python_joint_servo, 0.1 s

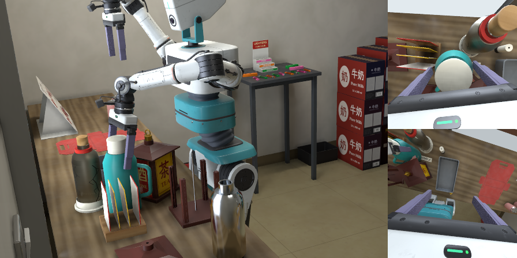R joints 154 22 -114 85 -33 102 -124, 356 -107 484, 0 0 -100, 0 -100 0, 128. L joints 117 49 -120 105 94 -71 59, 508 254 186, 22 2 -97, 10 -99 0, 125. Torso joints 400. Base. Camera 946 1778 783, -41 -86 -31, -89 45 -7
right.servo_j([2.690, 0.388, -1.990, 1.489, -0.579, 1.773, -2.164])
right.gripper.move(0.128)
left.servo_j([2.050, 0.851, -2.089, 1.835, 1.641, -1.232, 1.033])
left.gripper.move(0.125)
torso.move(0.400)
base.move(0.000, 0.000, 0.000)

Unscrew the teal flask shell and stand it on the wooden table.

right.servo_j([2.691, 0.389, -1.990, 1.490, -0.579, 1.774, -2.164])
left.servo_j([2.050, 0.852, -2.089, 1.837, 1.642, -1.233, 1.033])
left.gripper.move(0.128)
